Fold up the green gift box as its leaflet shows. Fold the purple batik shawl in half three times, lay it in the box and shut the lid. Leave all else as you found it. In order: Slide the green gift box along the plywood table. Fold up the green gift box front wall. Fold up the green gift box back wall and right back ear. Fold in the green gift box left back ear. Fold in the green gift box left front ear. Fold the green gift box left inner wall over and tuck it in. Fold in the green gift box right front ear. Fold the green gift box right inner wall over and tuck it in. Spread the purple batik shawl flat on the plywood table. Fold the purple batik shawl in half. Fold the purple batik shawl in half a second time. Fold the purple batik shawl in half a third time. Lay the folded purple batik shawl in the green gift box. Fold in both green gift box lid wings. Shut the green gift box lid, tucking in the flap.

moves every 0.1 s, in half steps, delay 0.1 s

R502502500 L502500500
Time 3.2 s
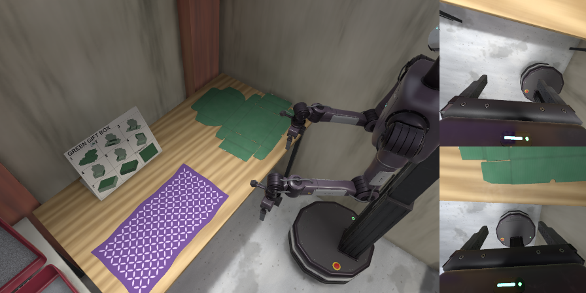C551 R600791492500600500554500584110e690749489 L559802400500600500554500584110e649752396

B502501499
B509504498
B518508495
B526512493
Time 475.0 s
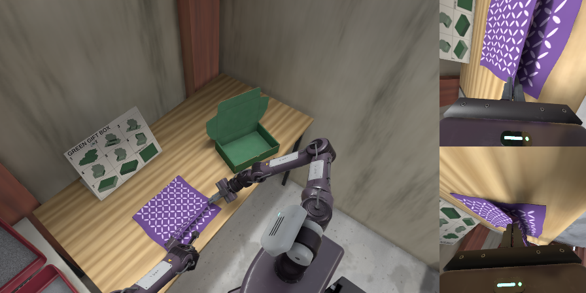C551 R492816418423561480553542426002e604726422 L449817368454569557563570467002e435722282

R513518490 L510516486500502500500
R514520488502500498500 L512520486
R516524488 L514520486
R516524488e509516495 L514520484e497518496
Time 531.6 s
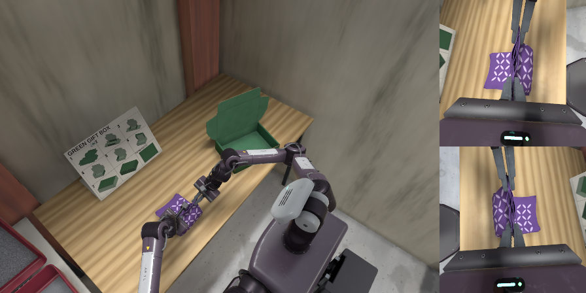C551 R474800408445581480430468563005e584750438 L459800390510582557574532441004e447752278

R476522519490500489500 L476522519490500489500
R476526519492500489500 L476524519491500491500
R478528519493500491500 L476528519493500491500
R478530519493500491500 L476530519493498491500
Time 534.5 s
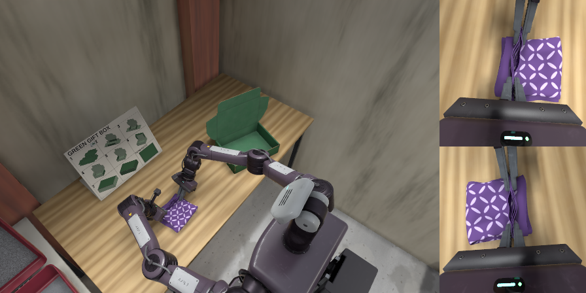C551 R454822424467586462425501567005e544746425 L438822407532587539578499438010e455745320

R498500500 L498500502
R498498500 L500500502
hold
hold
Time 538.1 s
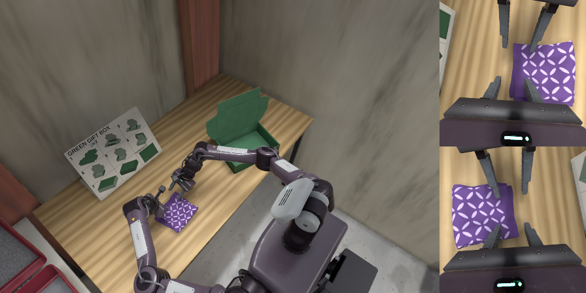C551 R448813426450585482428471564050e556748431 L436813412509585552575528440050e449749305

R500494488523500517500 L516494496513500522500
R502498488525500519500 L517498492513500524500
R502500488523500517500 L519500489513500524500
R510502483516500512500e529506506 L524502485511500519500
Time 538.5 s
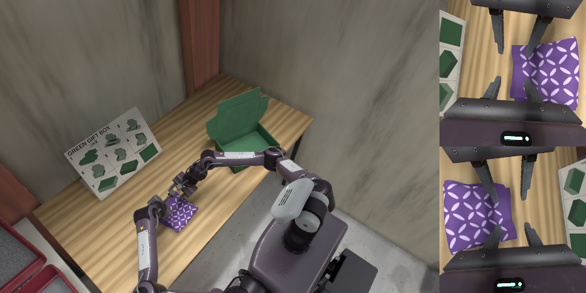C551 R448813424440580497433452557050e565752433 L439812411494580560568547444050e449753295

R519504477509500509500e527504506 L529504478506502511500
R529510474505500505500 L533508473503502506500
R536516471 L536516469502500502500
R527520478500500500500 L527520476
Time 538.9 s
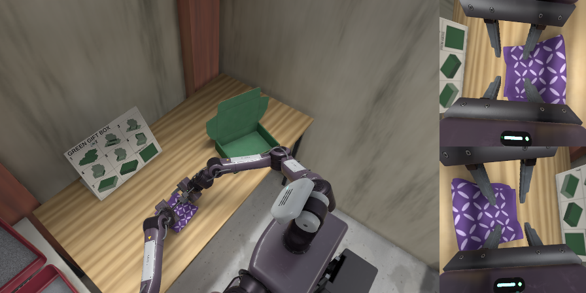C551 R453814419436577500436446555050e570753435 L445814407490578562565552445050e449755289

R514524488 L516524486
R505526495 L507526495
R504526497 L504526497
R502518498 L502518498
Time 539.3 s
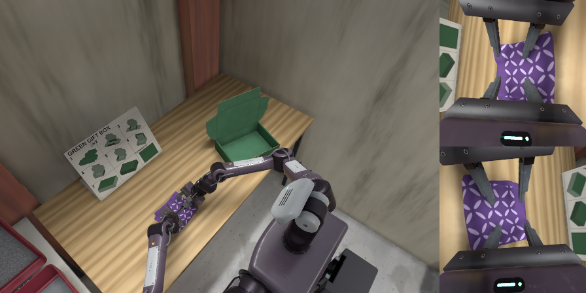C551 R456819417436577500435447555050e573755434 L448819404490578562565552445050e450757285

R502512498 L502512498e499496504
Le497494505
L500502500
hold
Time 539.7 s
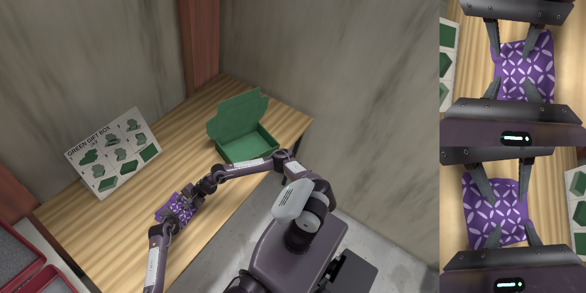C551 R456821417436577500435447555050e573756434 L448821404490578562565553445050e450757285

hold
R507504495 L505502495500500502500
R512504488502500502500 L513502490
R518504483 L518502485502500502500
R522504483502500502500 L520502481
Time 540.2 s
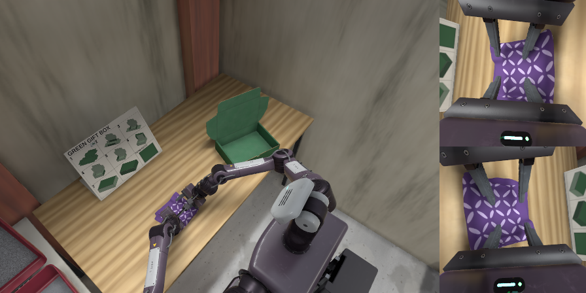C551 R457821416436577501436446554049e575756434 L449821403489578562564553445050e450757284

R525504478 L521502479502500502500
R527504476501500504500 L524502481503502504500
R531502476503500504500 L525502478503502504500
R533502473503498504500 L529500476504500501500
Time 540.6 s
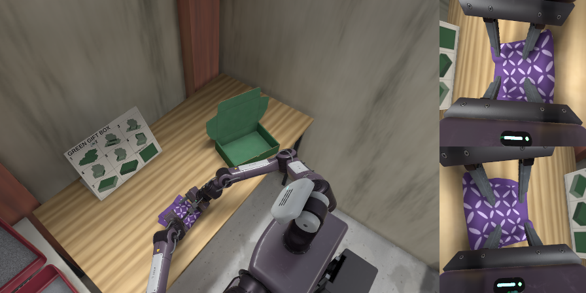C551 R462821412434575502437444554049e579757434 L454821399488576564563555446050e450758280

R534504471503498504500 L530500472505500503500
R534504471503500504500 L532500471
R536504469503500504500e527496502 L532502471505500503500
R536504471503498504500 L533502473505500503500
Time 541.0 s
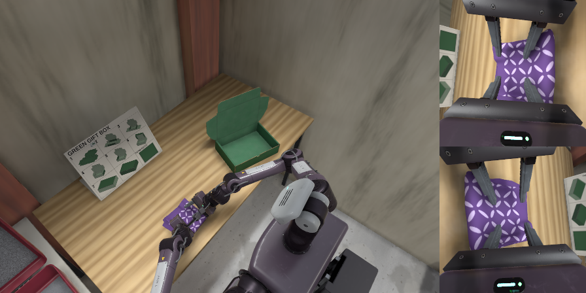C551 R468820406432573503439441552049e586757435 L460820393487574566562558447050e451758273

R536502469503498504500 L532500471505500503500
R538504468503500504500 L532500471505502503500
R538504468503500504500 L534502471505502503500
R536504469503500504500 L533500473
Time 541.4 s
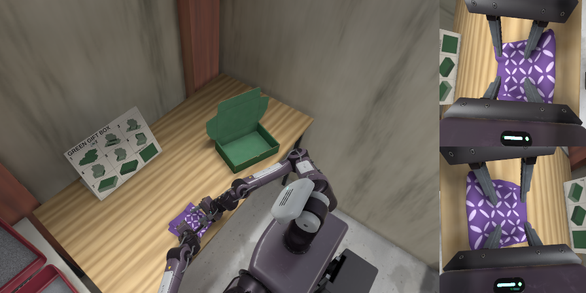C551 R476820400430571504440438551049e592757435 L467820387485572568560561449050e452758267

R535504473503500504500 L531500474503500504500
R533504473503498504500 L529502476505500503500
R531504476 L527502476
R529504476502500502500 L523502479502500502500
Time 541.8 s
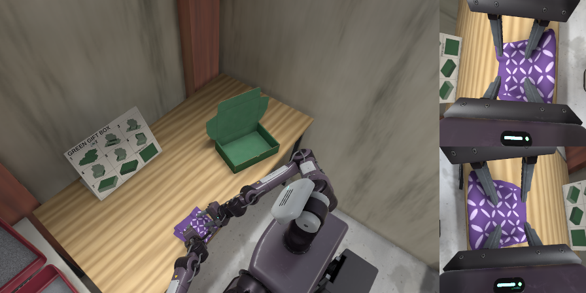C551 R483820394427568504442435550049e598757434 L474820382484569570559564450050e454758261

R525504478503500504500 L522502481503502504500
R524504481 L520500483
R520504483502500502500 L518500485502500502500e501496494
R516504488 L514502488
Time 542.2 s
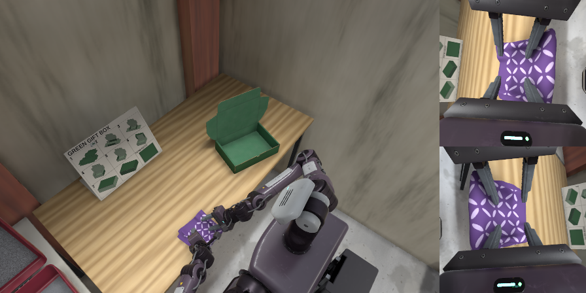C551 R488820389426567505443433549049e602757433 L479819378483568571557566451050e455758258

R511504492 L507502493
R506506497
hold
hold
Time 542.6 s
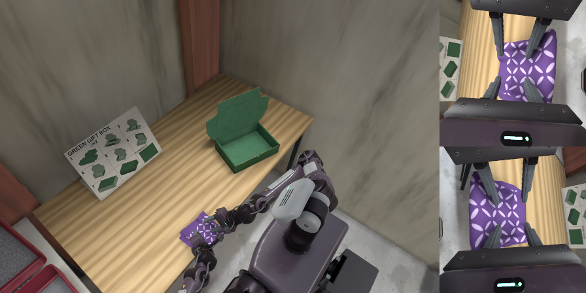C551 R490820388425566506444433548049e603757433 L481820376483567572557566451050e455758257

R504484497 L502482500
R504464497 L502462500
R500460500 L500458500502500502500
R500468500e497484510 L500466500
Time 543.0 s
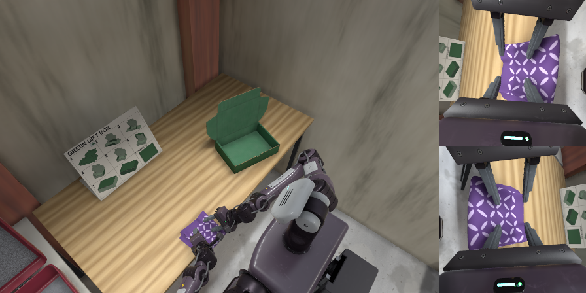C551 R490816388426566506444433548050e604756433 L481815376483567572557566451050e455757257

R500480500 L502482500
R502494498500498500500
hold
hold
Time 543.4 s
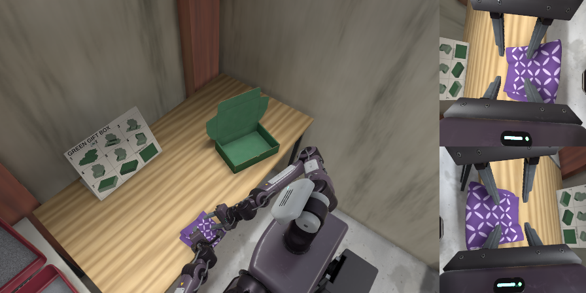C551 R490811388426567505443433548050e603754435 L481811376483567572557567452050e454755256

hold
hold
hold
R500504498
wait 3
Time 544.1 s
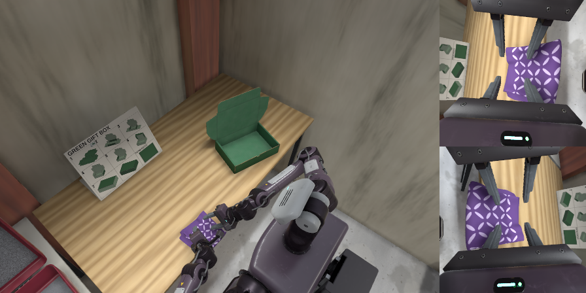C551 R490811388426567505443433548050e603754435 L481811376483567572557567452050e454755256

R506494499505498505514 L505496495505504505514
R514488498510494511500 L507494491508506511500
R523488495512494512500 L509494481510506513500
R531492492512494514500 L514494472512508514500
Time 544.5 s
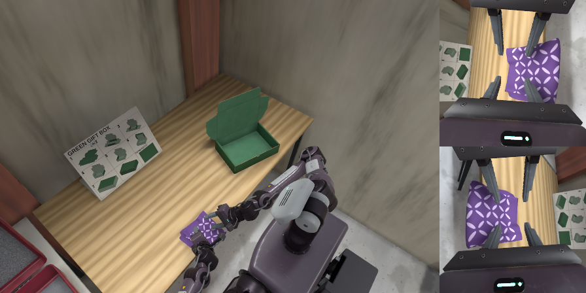C551 R492810387422563506445428543050e606753434 L481810375481563575552572453050e454755254

R537496489512492514500 L517494463512508514500
R542496486514492514500 L521494459512506514500
R546498485514492514500 L522496457512506516500
R546498485514492516500 L522500455514508516500
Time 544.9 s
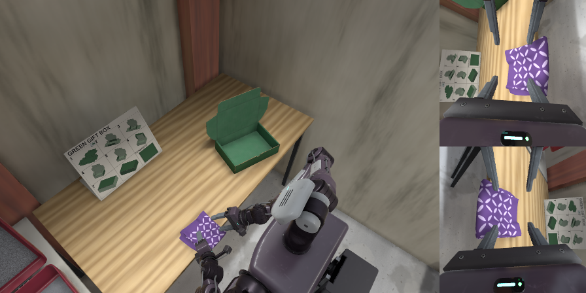C551 R501808385416553506451419533064e613752432 L486808367480554582541580457064e458754247

R542500486514494516500 L521500459514508516500
R538502483514496516500 L519502465514506516500
R534506483513500520500 L522508469516500516500e516520496
R532514483513504522500 L522514469520496515500
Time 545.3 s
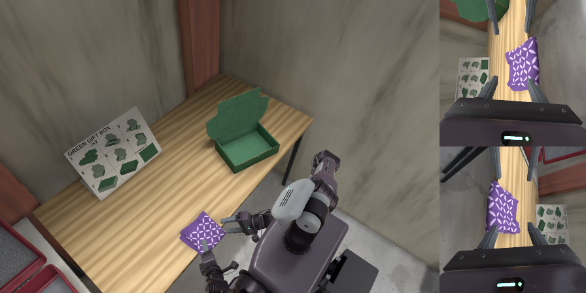C551 R511808381409539509463409521064e620755428 L491808357477541588527590466064e463755241

R532522481513504522500 L522518473520494515500
R528526484513506520500 L521524475520494515500
R522528487511506521500e486546474 L517528479520494515500
R517528490511506521500 L512530486518494516500
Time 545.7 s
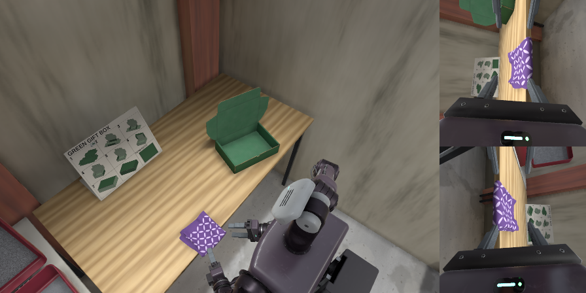C551 R517813378404523515479403513064e619764422 L495813352469523592517597481064e469764243

R507528495511506519500e493544465 L507530493516494514500
R502528498510506517500e500542458 L504528497516494512500
R500528498510508517500e504540453 L502528500514492512500e541538506
R500528498510508515500e503538451 L500528502512492511500e550536499
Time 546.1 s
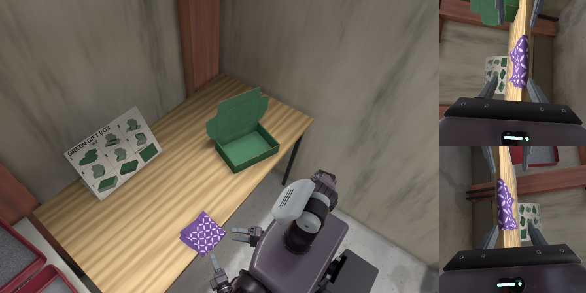C551 R518818377403509520492401506064e618771416 L496818351464510593508599492064e474771246

R498528498508508513500e504534453 L500530502512492511500e549534501
R496530501508508511500e502532453 L501528504512494511500e547532504
R496528501508506511500e498530456 L501528504509494509500e543528506
R496524501505504509500e497524462 L499526504507494507500e538524511
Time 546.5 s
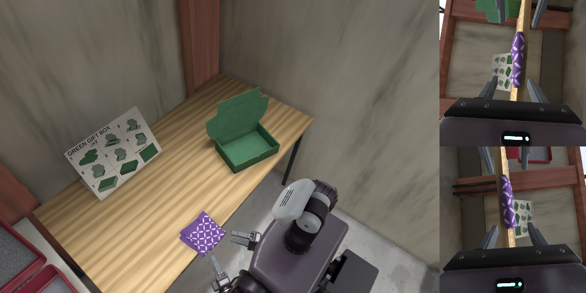C551 R517825377404497527503400499064e619781403 L496825352458498591499600502064e487781247

R498516500503504506500 L500516502505496503500
hold
hold
hold
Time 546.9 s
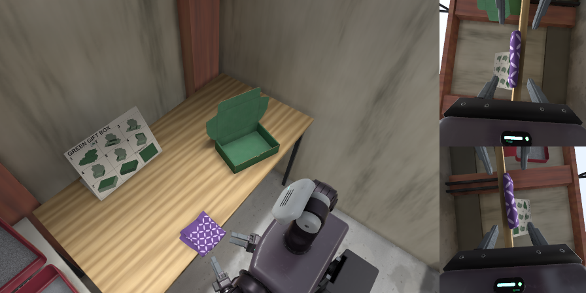C551 R517827377404494528506400498064e618783400 L496827352457495590498600504064e490782248

hold
L500502500
L498502502
R500502502
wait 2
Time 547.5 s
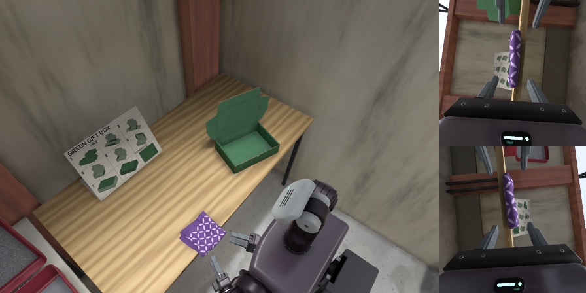C551 R517827378404494528506400498064e618782400 L496827353457495590498600504064e490782248

hold
R492502501 L497502506
R482502504e501504494 L492502513500498500500e508504501
R477500507500502500500e504504487 L486502518e514506498
R475500508500504498500e504506483 L485502522500496500500e511506505
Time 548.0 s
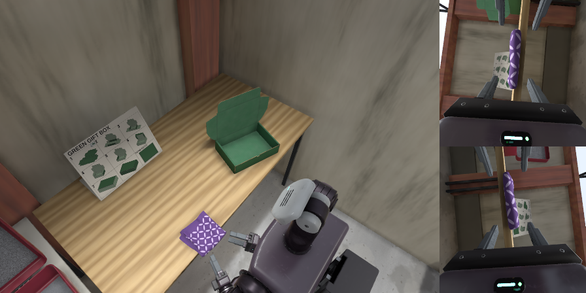C551 R514827379404494528506400498064e618783399 L494827355456495590498600504064e491783248

R471502508e500508484 L483502525
R467502509500502500500e492510489 L483502527500496500500
R469502508500502500500 L481502525
R471502508500504500500 L483502525500498502500
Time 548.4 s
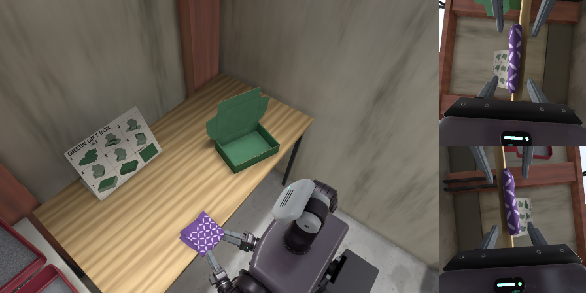C551 R507827380405494531505400498064e617785396 L490827360453495588498600504064e491785251

R475502508 L487502520500498500500
R481500507 L490502516500498500500
R490500503 L495500509
L500500502500498500500
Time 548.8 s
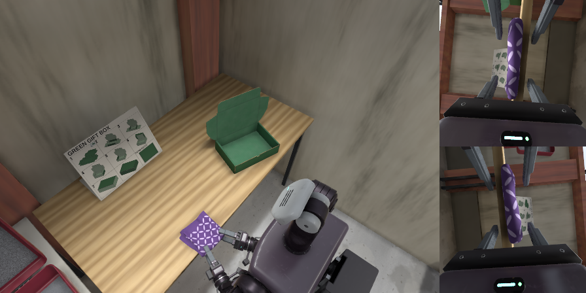C551 R502827382406494532505400498064e614786395 L487827364452495588497600505064e491786253

hold
hold
R502502498500500500460 L500502500500500500460
R500502498500500500460 L500504500500500500460
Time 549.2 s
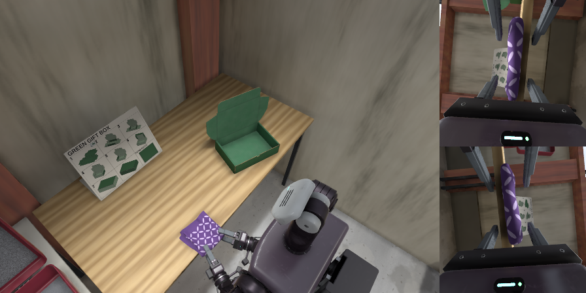C551 R502827382405495532505400498064e614786395 L487827365451495587497600504064e492786253

R500502500500500500460 L500502500500500500460
hold
R502502500500500500460
R502502498500500500460 L502502498500500500460
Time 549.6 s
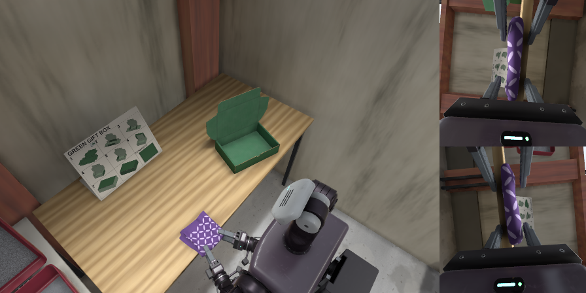C551 R502827382405495532505400498031e614786395 L487827365451495587497600504036e492786253

R502502498500500500469 L502502498502500500464
R500502500
L500502500
hold
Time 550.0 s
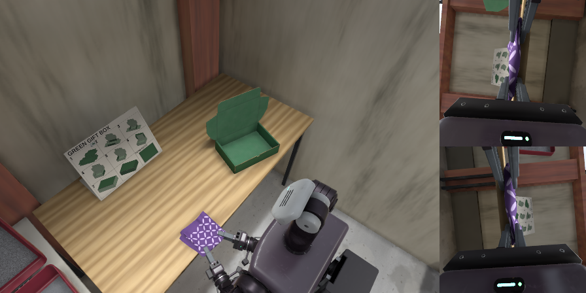C551 R502827382405495532505400498007e614786395 L487827364451494587498600505012e492786253

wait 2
L500502500
L500502502
R500502500500502500500
L500502500
L500502500
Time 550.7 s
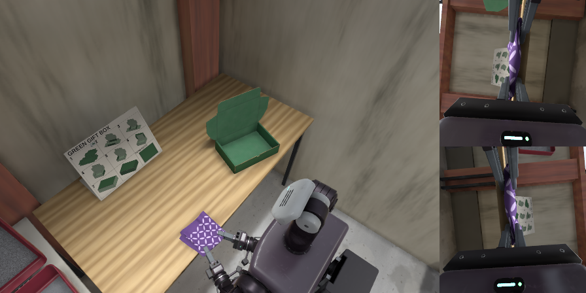C551 R502827382406495533505400498007e614787395 L487827365451494587497600505012e492786254

hold
hold
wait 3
R496492503495500495500 L498494502495502495500
R493484507488500488500 L495484505490502489500
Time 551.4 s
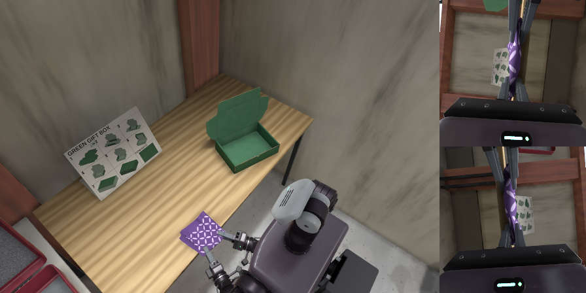C551 R502827382406495533504400499007e614787395 L487827365452495587498600505012e492787254

R491480507486500484500 L493480507486500486500
R491478507486500484500 L491478507486500484500
R487474510483500482500 L486472512485500482500
R486476512481500478500 L484476514481500478500
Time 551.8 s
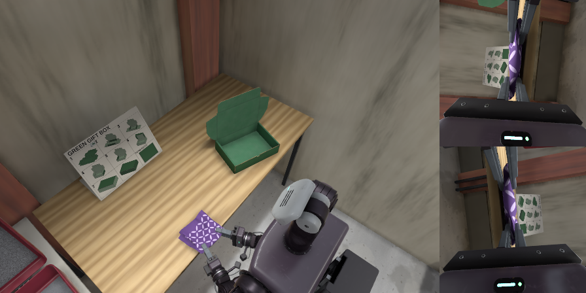C551 R499822384406511533492401509007e617783400 L485822367452510587510599495012e487782250

R484474514481498476500 L486476514478500475500
R484474514478498475500 L486474514478500475500
R484472514476500473500 L484472514478500475500
R486472512478500473500 L484472514478500475500
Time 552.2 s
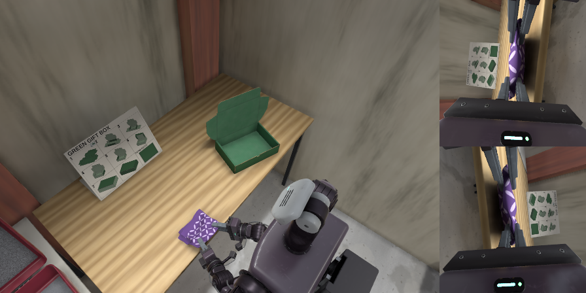C551 R496816387410533529474407525007e618778407 L481816370456532584529594479012e480777247

R486470512478498475500 L486470512478500475500
R485470510479498477500 L488470512478502475500
R487472510481500476500 L489470512481502476500
R487474508481500478500 L489472510481500478500
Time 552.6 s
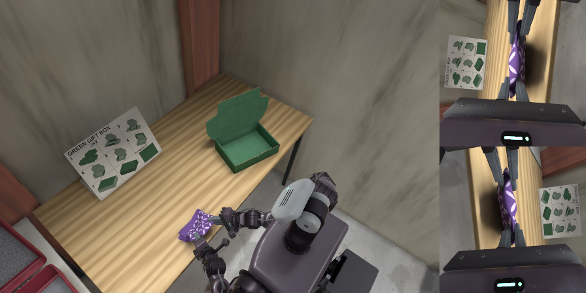C551 R492809390418554521457419539007e617773415 L478809373465553577546582465012e472772247

R489476508483500482500 L491476509483500482500
R493480505488498486500e483500508 L495480507488502486500e484492514
R494482503490498485500e475518493 L497484505488502488500e495508521
R496484503488500486500e462538477 L497486505488500488500e507528535
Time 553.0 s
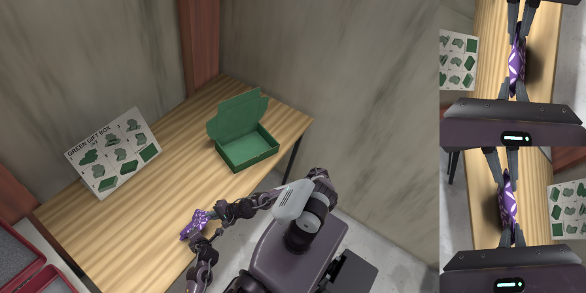C551 R489803392426565515447429547007e613771419 L476803375472565571555571456012e467768249

R497486505488500486500e446544473 L494486503488500488500e507536550
R497488505488500486500e429540482 L494484503488500488500e497530563
R494488503490500485500e416528491 L497486505488500486500e490522574
R496488503490500487500e421518497 L494488503488500488500e488514570
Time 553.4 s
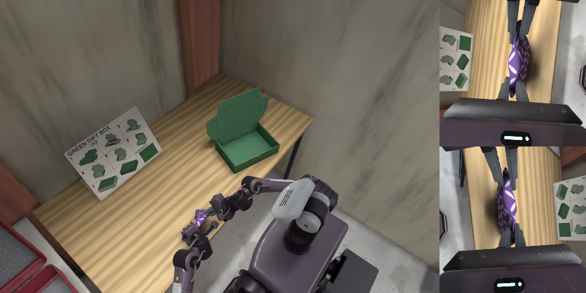C551 R488799393433573510441439553007e603779415 L474799376478573565561562451012e467774259

R500494502e451508499 Le492506542
Re482502500
hold
hold
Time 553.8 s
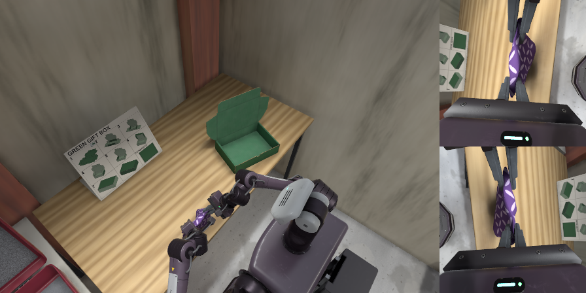C551 R488797394436576507438443554007e592781414 L473798377481576562564557449012e465775268

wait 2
L502500498
R502502498
R502502498
hold
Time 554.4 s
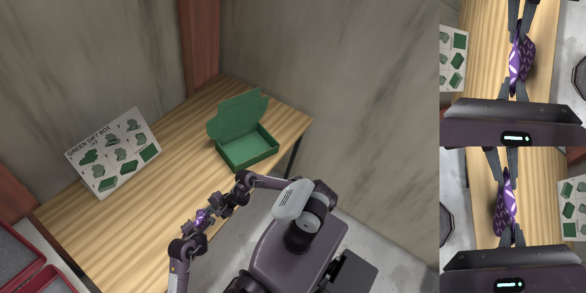C551 R488797394436576507438443554007e592781414 L473798377481576562564557449012e465775268

R502502498
hold
R502496498e496494501 L502496500e502496502
R502484500e496482501 L502484500e502484502
R502470500e496468501 L502470498e500468502
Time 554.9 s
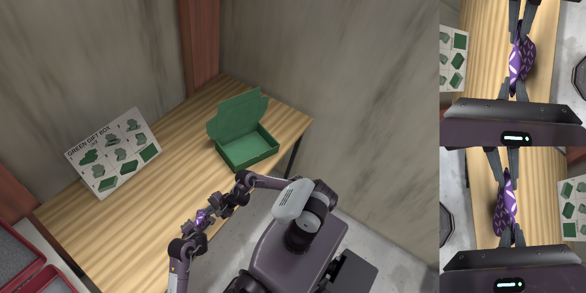C551 R488796394436576507438443554007e592779414 L473796377481576562564557449012e465774268

R502458498e490460501 L502458498e497460506
R502452498e484458502 L502452498e496458513
R502456500500500498500e488460502 L502456500e497460508
R502462500e498460500 L502462500e500460502
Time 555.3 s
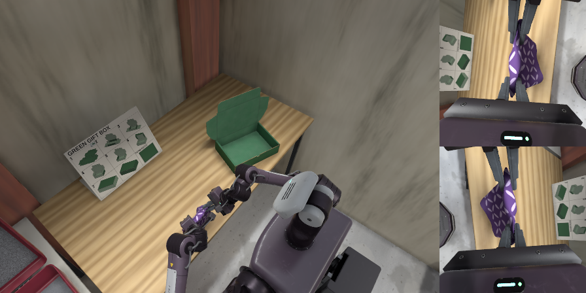C551 R488787394436576507438443554007e590773415 L473787377481576562564557449012e465767269

R502462498e500460500 L502462498e500460500
R502462498e502460500 L502462498e500460500
R502462498e502460500 L500462498e500460500
R502462500e502460500 L500460500e500460502
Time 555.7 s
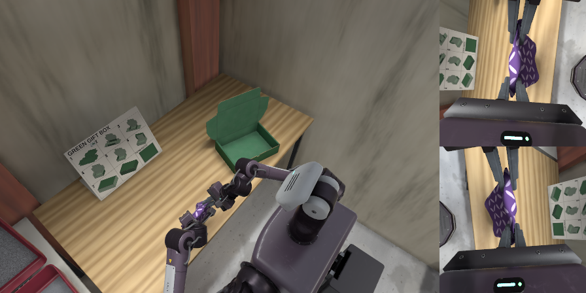C551 R488777394436577507438443554007e590762415 L473777377481576562564557449012e465756269

R502462500e502458500 L502460500e500458500
R502466500e508460499 L502464498e501458496
R502476498e516464496 L502476498e504464487
R502488498e510482497 L502490498
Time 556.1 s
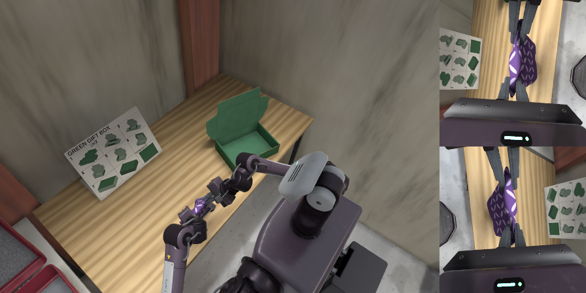C551 R488770394436577507438444554007e590755415 L473769377481576562564557449012e465749269

hold
hold
R500500500
hold
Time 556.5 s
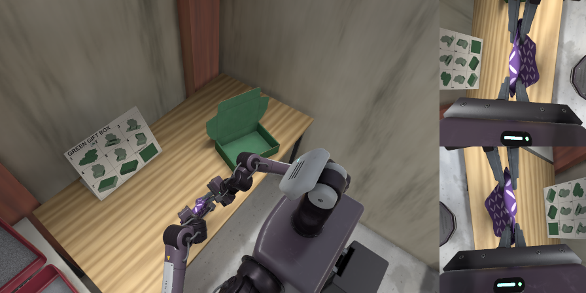C551 R488769394436577507438444554007e592752414 L473769377481576562564557449012e466747267

hold
hold
L502500500
hold
